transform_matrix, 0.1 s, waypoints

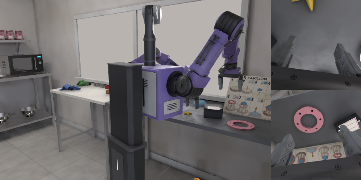R 468 -215 250, 20 5 -98, -21 98 0, 94. L 590 145 39, 11 0 -99, -1 100 0, 80. Base. Camera -669 -851 505, 58 79 -21, 80 -59 -2
right matrix: -0.956 -0.213 0.201 0.468 -0.208 0.977 0.046 -0.215 -0.207 0.002 -0.978 0.250; gripper: 0.094
left matrix: -0.994 -0.007 0.111 0.590 -0.007 1.000 0.000 0.145 -0.111 0.000 -0.994 0.039; gripper: 0.080
base: 0.000 0.000 0.000

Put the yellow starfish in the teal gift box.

right matrix: -0.956 -0.213 0.201 0.467 -0.208 0.977 0.045 -0.215 -0.206 0.002 -0.979 0.251
left matrix: -0.995 -0.008 0.102 0.537 -0.008 1.000 -0.002 0.124 -0.102 -0.003 -0.995 0.055
